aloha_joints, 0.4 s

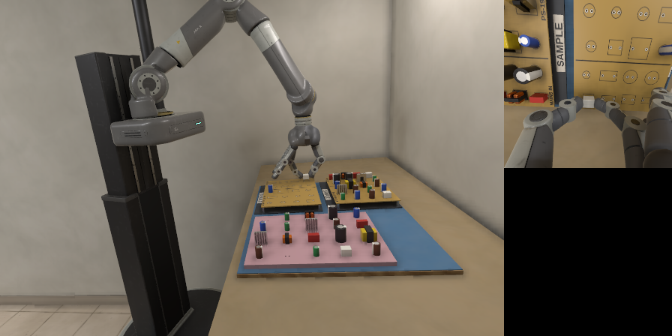R joints -42 46 -20 110 21 34 156, 517 220 69, 0 0 -100, -95 -30 0, 17, tips 0 -20 176, 30 113 167, 0 20 178, -30 113 167. Torso joints 901. Base. Camera 780 -785 381, -42 87 -26, 91 40 -10
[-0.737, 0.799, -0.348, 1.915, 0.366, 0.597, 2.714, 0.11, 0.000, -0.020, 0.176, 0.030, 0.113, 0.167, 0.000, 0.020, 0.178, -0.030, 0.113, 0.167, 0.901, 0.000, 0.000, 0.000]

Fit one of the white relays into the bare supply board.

[-0.734, 0.807, -0.343, 1.913, 0.373, 0.590, 2.713, 0.02, 0.000, -0.016, 0.175, 0.030, 0.114, 0.167, 0.000, 0.013, 0.176, -0.030, 0.114, 0.167, 0.901, 0.000, 0.000, 0.000]
